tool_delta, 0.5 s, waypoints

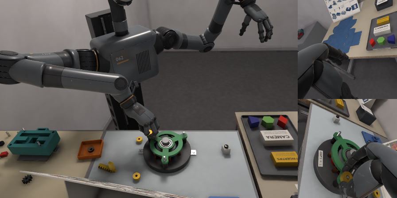R -70 587 591, 1 100 1, 78 0 -62, 18, tips 17 31 122, 25 65 124, 6 66 123, -13 40 64. L 437 382 946, 0 100 0, -53 0 85, 96, tips 17 13 122, 29 -106 123, 6 -107 125, -18 -107 121. Base. Camera 663, -7 58 81, 99 12 0

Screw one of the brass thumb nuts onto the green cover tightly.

R501502501501500613484t505534485i499483494m500484494r500500495 L500499501500500500500 B500500500
